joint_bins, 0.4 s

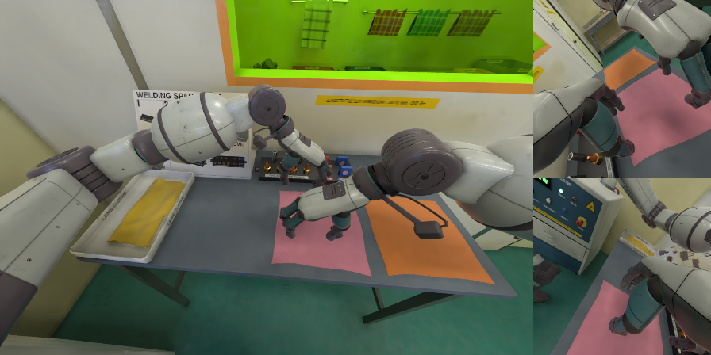R joints 111 63 -81 139 93 -56 -14, 465 -83 89, 1 2 -100, 5 100 2, 72, tips 22 12 153, 30 104 155, 6 104 155. L joints 103 33 -68 110 90 -71 -20, 627 -66 92, 0 1 -100, 4 100 1, 72, tips 21 -11 153, 30 -104 154, 6 -104 155. Torso joints 334. Base. Head 5 45. Camera 245 7 486, 70 6 -71, 9 -100 0

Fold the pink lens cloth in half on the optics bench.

113 141 123 127 119 135 112 155 128 128 128 128 128 128 128 128 128 121 111 119 118 111 135 133 155 128 128 128 128 128 128 128 128 128 128 128 128 128 128 128
